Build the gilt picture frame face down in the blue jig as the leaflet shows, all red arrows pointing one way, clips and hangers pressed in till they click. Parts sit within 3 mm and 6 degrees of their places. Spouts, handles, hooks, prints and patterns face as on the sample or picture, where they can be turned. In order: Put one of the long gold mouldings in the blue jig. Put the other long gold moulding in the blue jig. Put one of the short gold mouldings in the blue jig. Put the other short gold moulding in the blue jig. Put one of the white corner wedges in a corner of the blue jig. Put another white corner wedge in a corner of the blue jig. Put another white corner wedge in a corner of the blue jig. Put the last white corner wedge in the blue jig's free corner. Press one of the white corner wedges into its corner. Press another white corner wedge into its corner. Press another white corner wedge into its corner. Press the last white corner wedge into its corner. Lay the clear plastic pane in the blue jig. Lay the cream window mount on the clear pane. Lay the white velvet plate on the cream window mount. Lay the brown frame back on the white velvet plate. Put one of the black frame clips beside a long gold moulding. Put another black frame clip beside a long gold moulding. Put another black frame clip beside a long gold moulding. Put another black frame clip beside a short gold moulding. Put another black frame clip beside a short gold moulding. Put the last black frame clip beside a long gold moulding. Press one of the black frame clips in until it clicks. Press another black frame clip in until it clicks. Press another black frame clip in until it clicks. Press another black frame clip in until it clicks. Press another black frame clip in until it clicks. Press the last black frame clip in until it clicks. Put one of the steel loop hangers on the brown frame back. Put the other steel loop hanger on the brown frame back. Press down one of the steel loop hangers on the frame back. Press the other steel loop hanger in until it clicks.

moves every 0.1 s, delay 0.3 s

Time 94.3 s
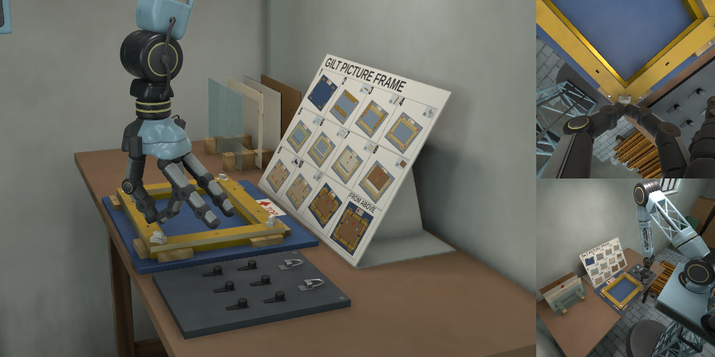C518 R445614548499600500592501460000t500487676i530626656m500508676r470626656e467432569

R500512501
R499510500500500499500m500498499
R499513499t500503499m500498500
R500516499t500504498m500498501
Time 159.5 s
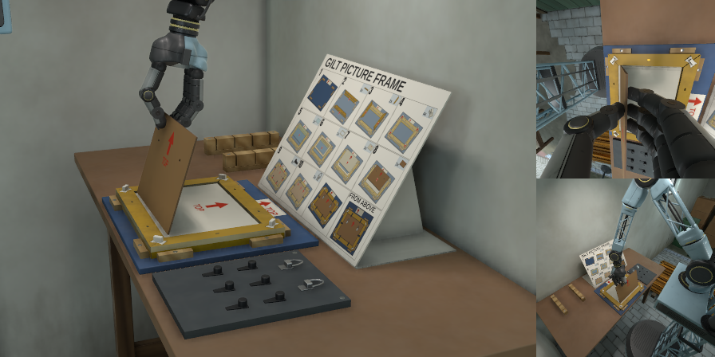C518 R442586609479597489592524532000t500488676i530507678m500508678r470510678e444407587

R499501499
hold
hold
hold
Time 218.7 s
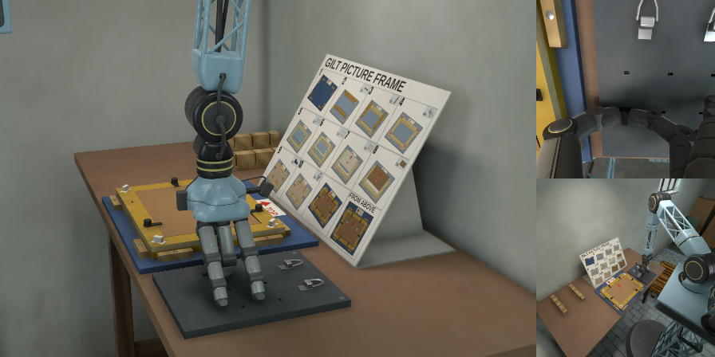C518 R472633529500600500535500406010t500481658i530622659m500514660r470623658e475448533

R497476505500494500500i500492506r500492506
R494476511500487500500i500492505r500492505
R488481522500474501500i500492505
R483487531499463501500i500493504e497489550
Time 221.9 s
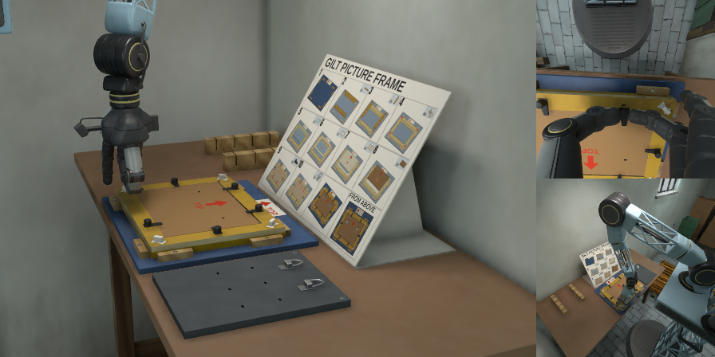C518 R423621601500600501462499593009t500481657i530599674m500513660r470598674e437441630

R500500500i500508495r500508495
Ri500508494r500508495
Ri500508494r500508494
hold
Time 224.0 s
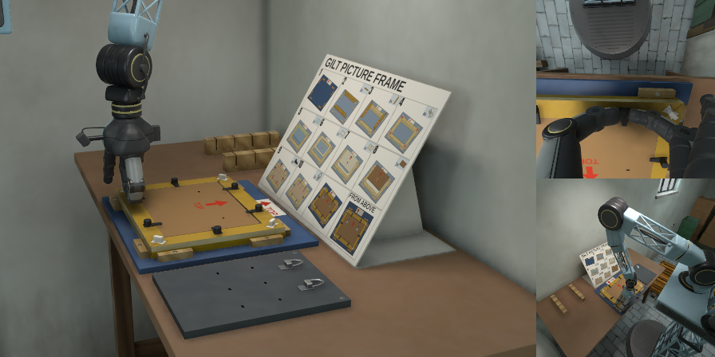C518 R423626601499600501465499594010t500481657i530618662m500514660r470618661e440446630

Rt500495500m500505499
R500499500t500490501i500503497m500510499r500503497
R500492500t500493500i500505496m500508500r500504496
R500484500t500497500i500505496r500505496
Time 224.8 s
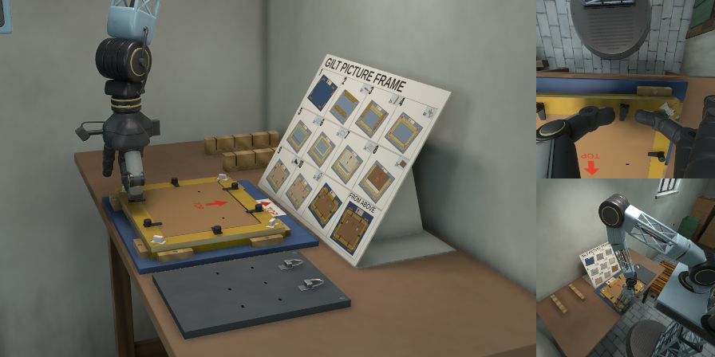C518 R423622601499600501465499594028t500472657i530624658m500524660r470624658e439443629

hold
hold
Rt500505505i500502498m500495502r500502498
Rt500506507
Rt500506507m500495502
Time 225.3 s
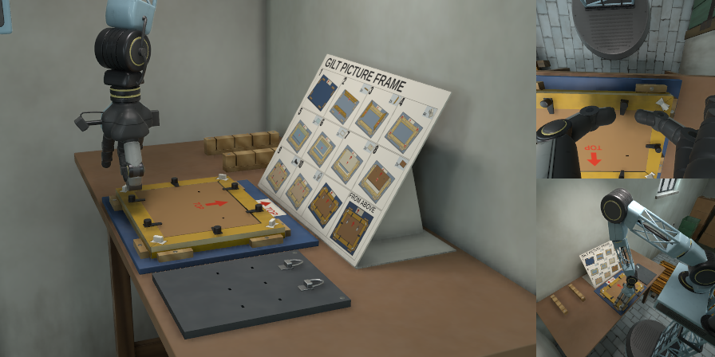C518 R423618601499600501465499594028t500473657i530624657m500524660r470625657e438438627

Rt500508504m500495502
Rt500510502m500495502
Rt500512500m500495501
Rt500512499m500495501
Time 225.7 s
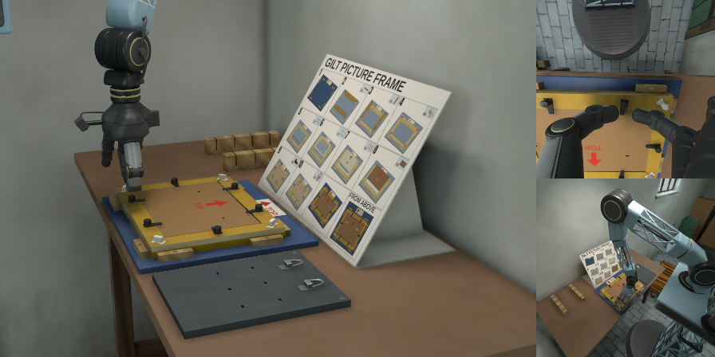C518 R423618601499600501465499594018t500478665i530626655m500519662r470626655e438438627

Rt500512498m500495501
Rt500509499m500494501
Rt500505500m500494501
Rt500504500m500494501
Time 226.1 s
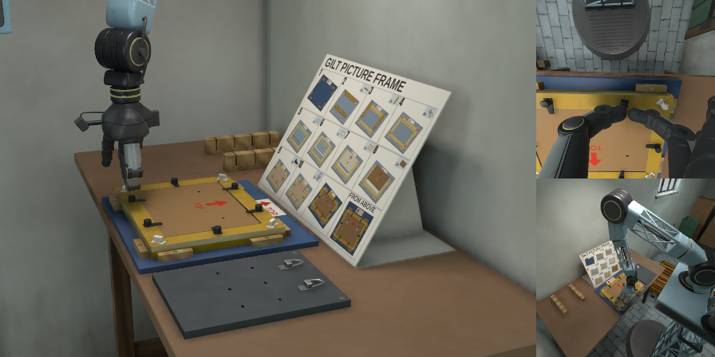C518 R423618601499600501465499594000t500491665i530626655m500513664r470626655e438438627

Rt500503500m500494501
R500498499m500494501
R502492495500498500500m500494501
R505486489500496500500t500504499m500494501
R510484475500490500500t500502500m500494501
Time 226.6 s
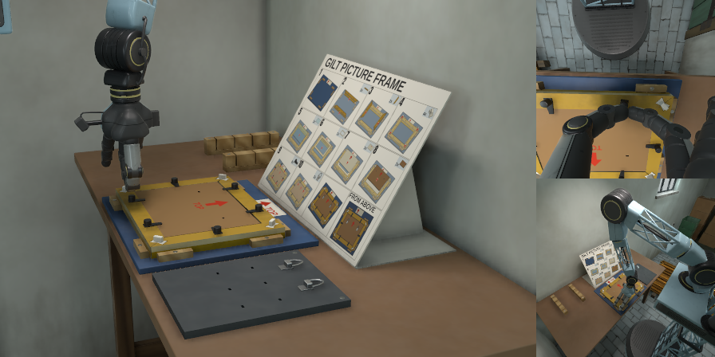C518 R423618601499600501465499594000t500493668i530626655m500512669r470626655e438438627

R515487461500484500500t500500502m500494501
R520488451500479499500t500499503m500494501
R521488448499478499500t500498504m500494501
R520488450499478499500m500495501
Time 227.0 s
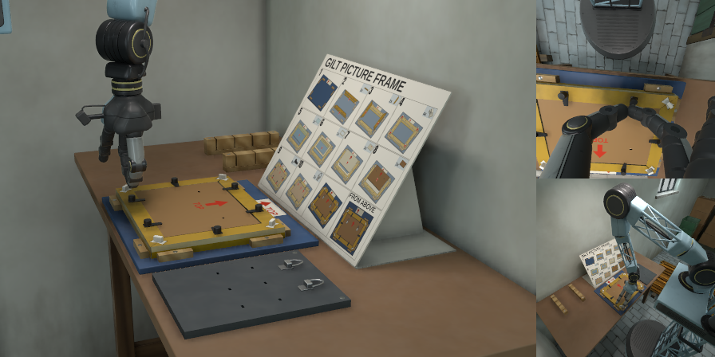C518 R425613594499600501456499590000t500492671i530626655m500512673r470627655e439433623

R517491455499481499500
R513498467499486499500
R508504479499492500500
R504505491499496500500
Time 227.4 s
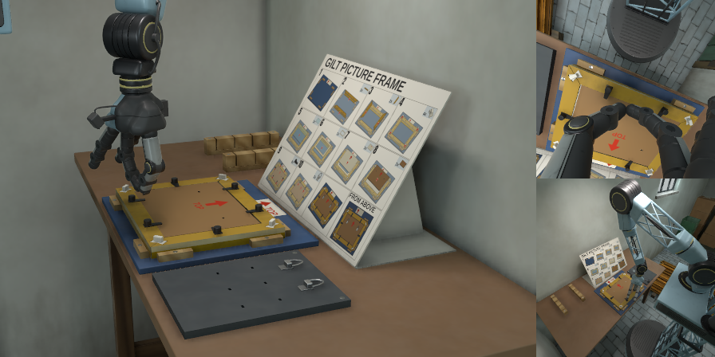C518 R434608574499600501430499572000t500489675i530626655m500510677r470627655e446431614

hold
hold
hold
R500511501
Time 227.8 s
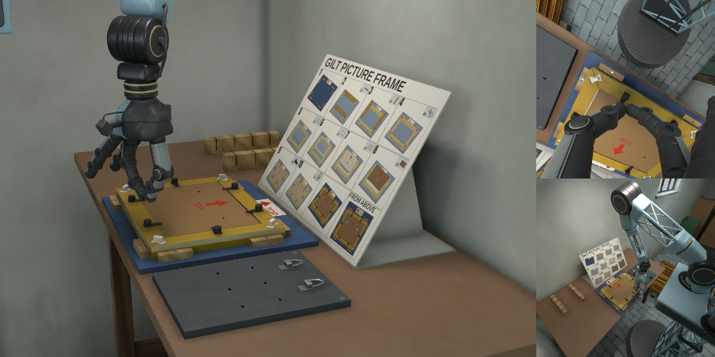C518 R437609566499600500423499563000t500489675i530626655m500510677r470627655e450434610

R499522501
R499526501
R500521501
R500513500e504516504
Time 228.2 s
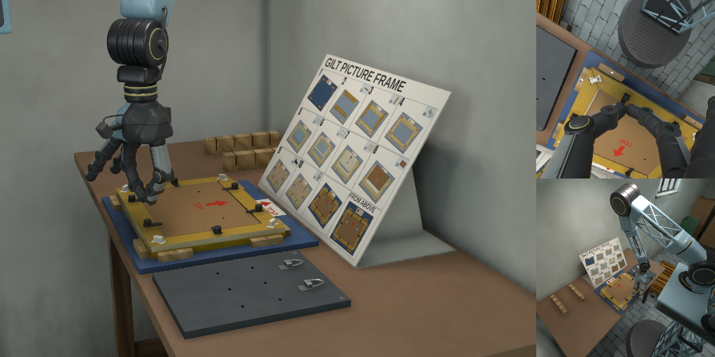C518 R437612566500600500423500564000t500489675i530626655m500510677r470627655e450435611

R500508500e503509502
R500507500m500496498e502508502
R500509500e502511504
R500512500t500501499m500493497e503514504
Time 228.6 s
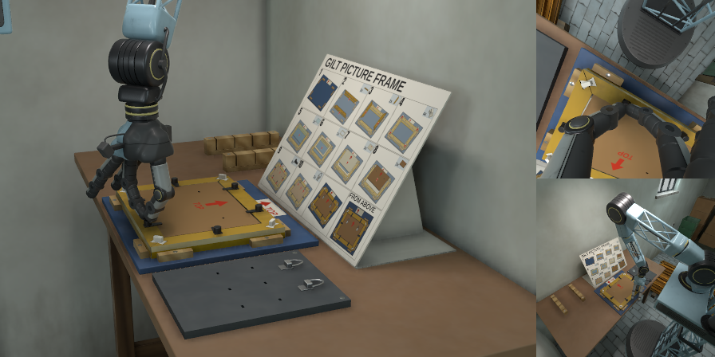C518 R437619566500600500423500564000t500489675i530626655m500509677r470627655e453446615

R501514500m500490496e503517505
R501513499m500492498e503515504
R501513499m500494500e503515504
Rt500502502e503514503
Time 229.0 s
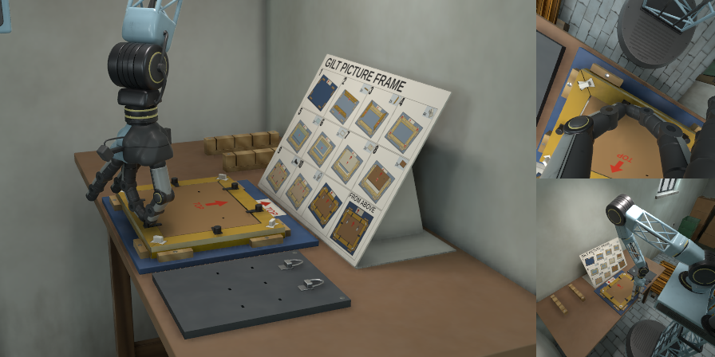C518 R437621567500600500423500564000t500489674i530626655m500509675r470627655e453448616

Rt500503502
R501511499
R501502499
R499492502
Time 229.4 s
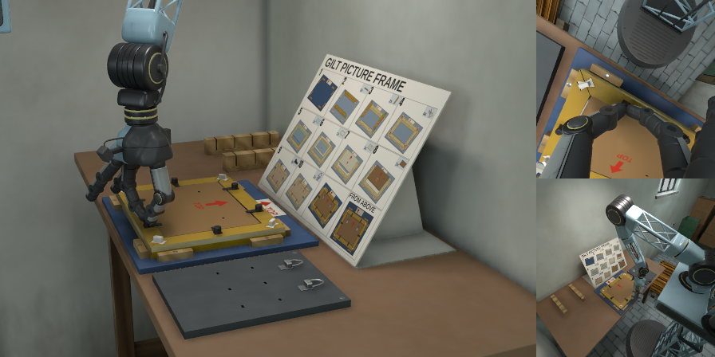C518 R437621567500600500423500564000t500489674i530626655m500510675r470627655e453448616

R493482516t500500499m500495499
R487475533t500500498m500495498
R481477547m500496498
R478483554t500501499m500497498
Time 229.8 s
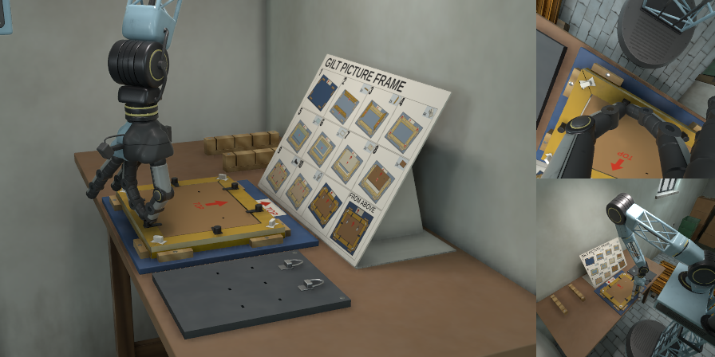C518 R437619567500600500423500564000t500489676i530626655m500509677r470627655e453446615

R479487555m500498499
R480489551
R484495538
R490502524
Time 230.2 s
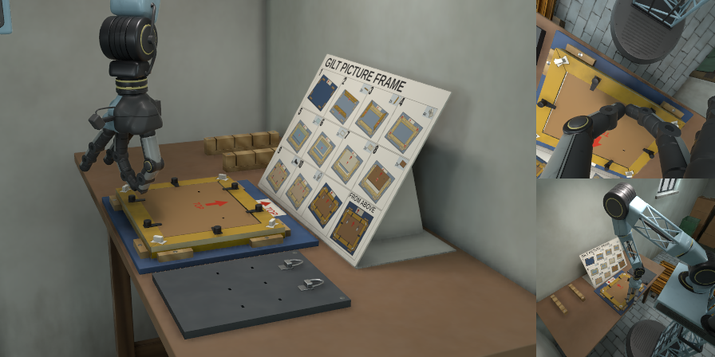C518 R429610586500600500423500564000t500488675i530626655m500508676r470627655e439434624

R496505511
hold
hold
hold
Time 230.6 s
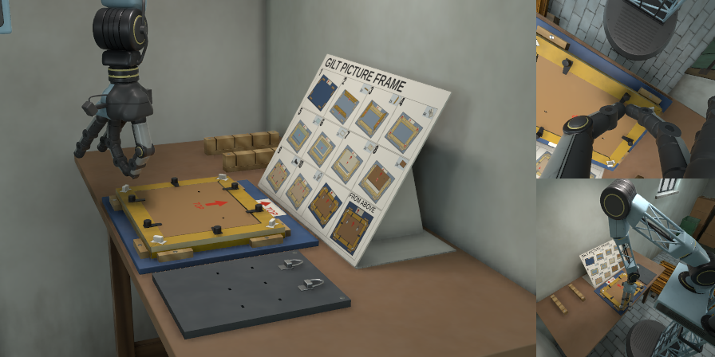C518 R423609600500600499423500564000t500488675i530626655m500508676r470627655e427428631

hold
R500497500t500485501i500498502m500519501r500498502
R500494500500501500500t500469493m500533494
R500494500500504500500t500474488m500526489
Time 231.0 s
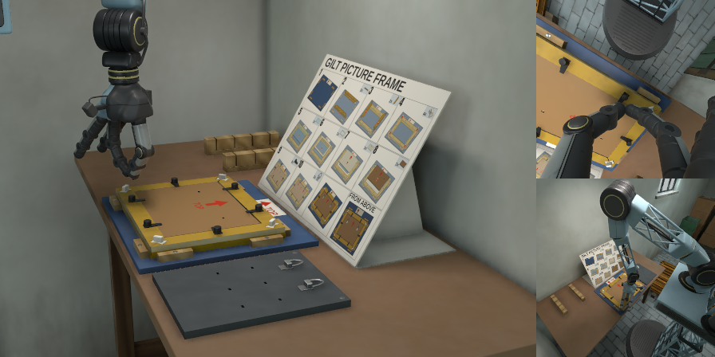C518 R423609600500600500423500564000t500488675i530626655m500508676r470627655e426429632

R500497499500508500500t500487483m500511484
R501503500500513500500t500499487m500498489
R501508500500516500500t500504493m500493495
R501511500500518500500m500491499
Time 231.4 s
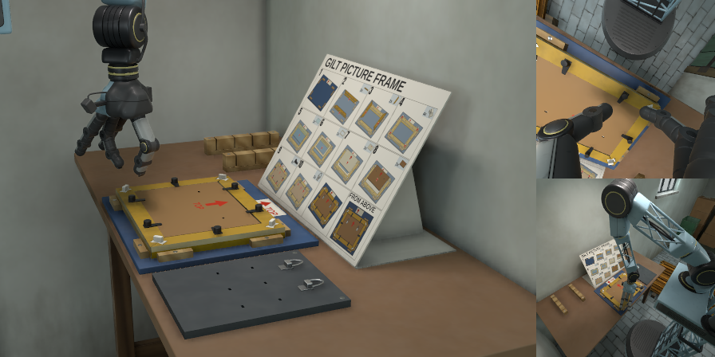C518 R423607600500600500425500566047t500464668i530625657m500534668r470625657e426426631

R500512500500519500500t500502500m500495500
R500512499500520500500t500504502m500496500
R500512499500520500500t500495503m500498499
R500511500501518500500t500502499i500496503m500492497r500498502
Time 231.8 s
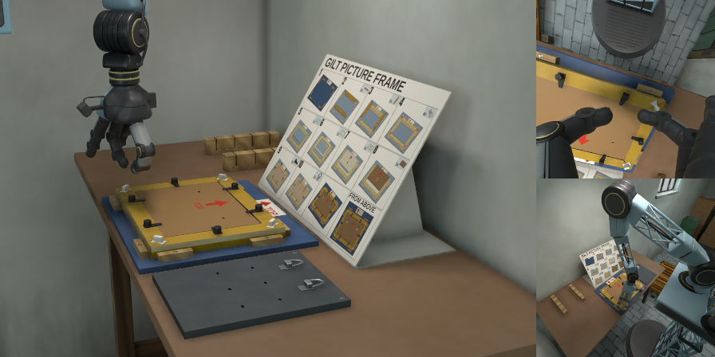C518 R423611600500600499443500582035t500468656i530624657m500527660r470625657e430429629

R500510500501516500500t500504500i500501500m500499500r500500499
R500510500500513500500t500505498i500500501m500497499r500499500
R500510500500509500500t500507498i500495504m500494498r500497503
R500509500500505500500t500502500i500501499m500503501r500503497
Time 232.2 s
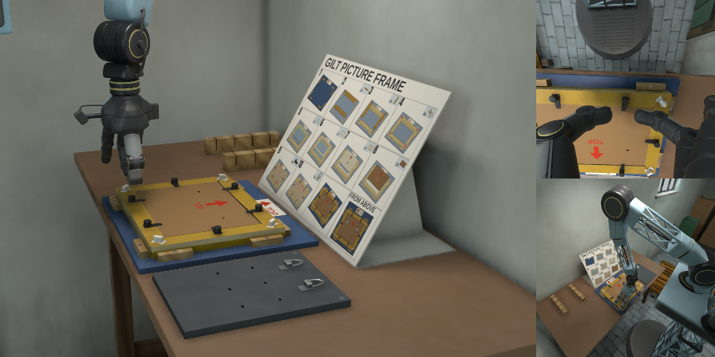C518 R423615600500600500467500594030t500468658i530622659m500522659r470624658e435434628

R501507499
R500504499i500505496r500504496
Ri500505496
Ri500504496
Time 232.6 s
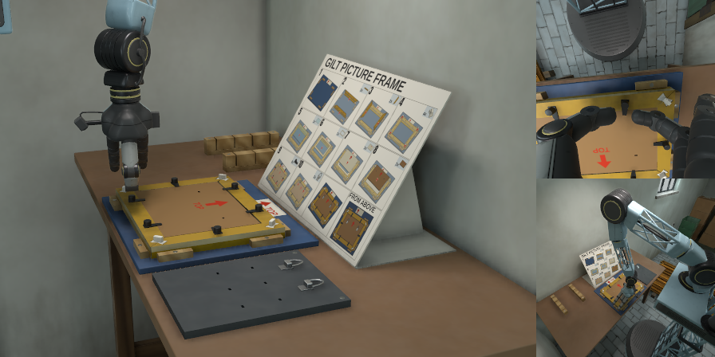C518 R423619601500600500478500598024t500474657i530619662m500521659r470621660e438438627

R500500500
R500501500i500503497
R500507500500499500500
R500514500500498500500
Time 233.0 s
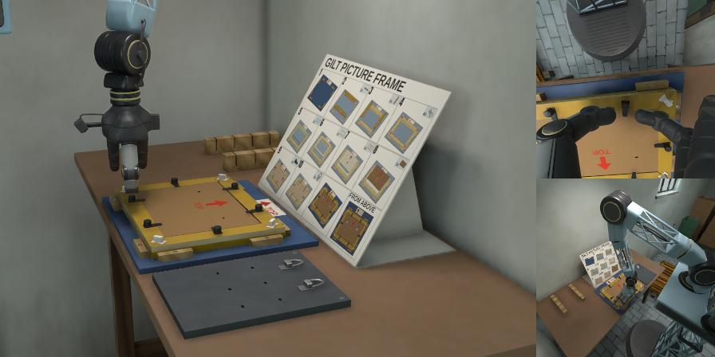C518 R423620600500600500478500598028t500473658i530622659m500525660r470624657e439439628

R500516500
R500513500
R500507500
R500503499
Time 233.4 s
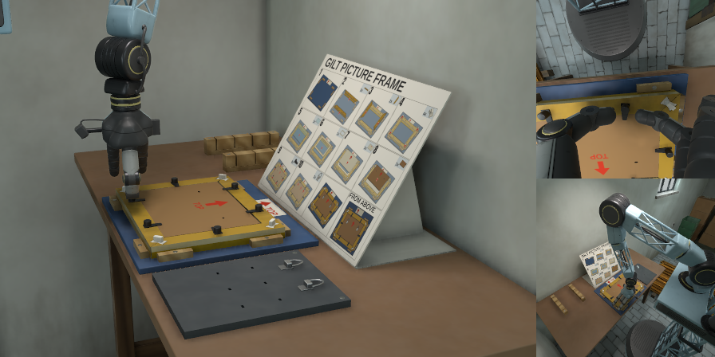C518 R423624600500600500476500597028t500473658i530622659m500525660r470624657e439442629

hold
hold
Rt500502500i500502498m500498500
Rt500505500m500495500
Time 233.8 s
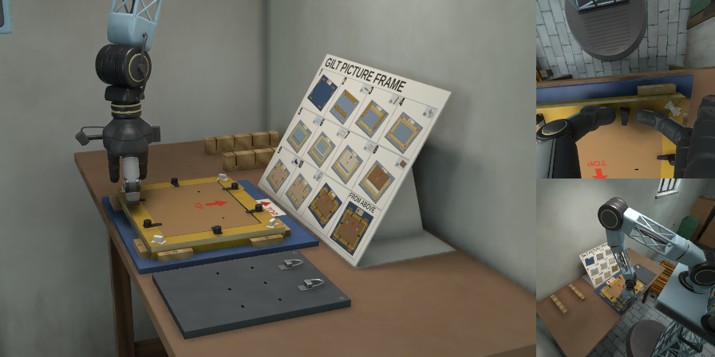C518 R423626600500600500476500597028t500473658i530622659m500525660r470624657e440446630

hold
Rt500504500m500495500
Rt500503500m500495500
Rt500503500m500495500
Rt500503500m500495500
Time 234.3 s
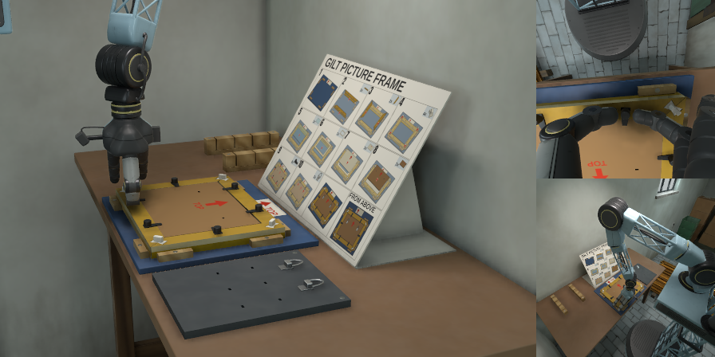C518 R423626600500600500476500597020t500477658i530621660m500520660r470624657e440446630

Rt500504500m500495500
R500500500t500504500m500501500
Rt500501498m500497498r500500501
Rt500503497i500499500m500492495r500495504
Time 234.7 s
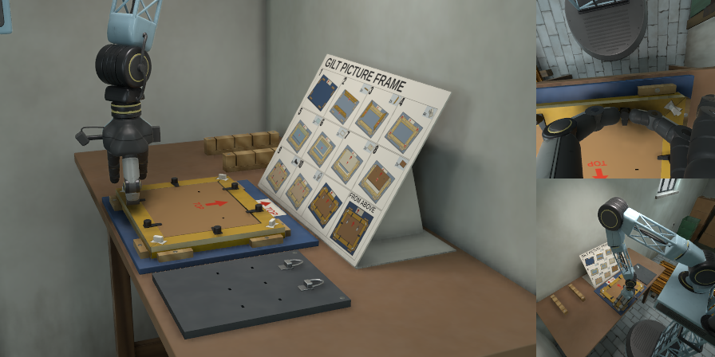C518 R423626600500600500476500597012t500480658i530621660m500515660r470624657e440446630

Rt500506496i500496504m500486493r500493506
Ri500493505r500490508
Rt500507496i500494505m500487494r500493505
Rt500508496i500492506r500496503
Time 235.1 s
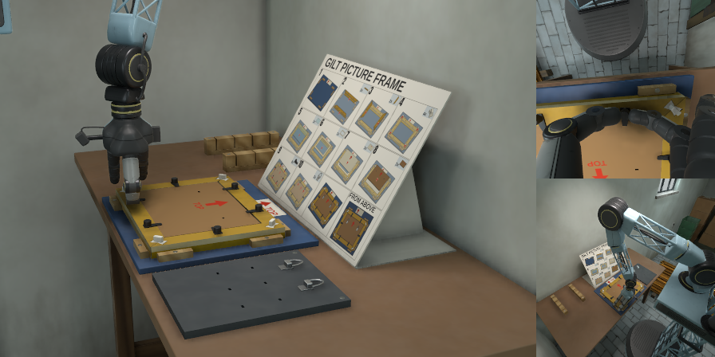C518 R423626600500600500476500597009t500481657i530619662m500514659r470620661e440446630

Ri500492505r500498501
Ri500495503
Ri500503498r500506495
Ri500508495r500506496
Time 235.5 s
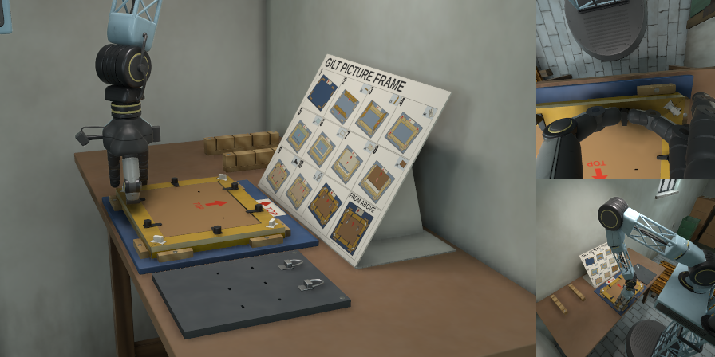C518 R423626601500600500476500597008t500481657i530611668m500513659r470610669e440446630

Ri500507495
Rr500507495
Ri500503498r500508494
Ri500503498
